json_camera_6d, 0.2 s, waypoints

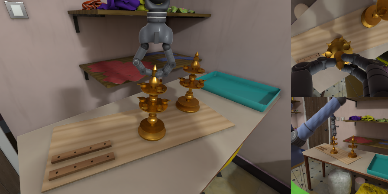R 33 -81 542, -1 87 50, 100 2 -1, 9, tips 0 -18 158, 15 13 160, -15 13 160. Camera 478, 2 -87 -49
{"arm": {"position": [0.033, -0.081, 0.542], "rotation": [0.021, -0.496, 0.868, 1.000, 0.019, -0.014], "gripper": 0.009, "thumb": [0.000, -0.018, 0.158], "index": [0.015, 0.013, 0.160], "middle": [-0.015, 0.013, 0.160]}}

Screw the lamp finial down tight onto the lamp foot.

{"arm": {"position": [0.033, -0.083, 0.542], "rotation": [0.430, -0.443, 0.787, 0.903, 0.227, -0.366], "gripper": 0.000, "thumb": [0.000, -0.002, 0.147], "index": [0.015, -0.003, 0.151], "middle": [-0.015, -0.002, 0.151]}}
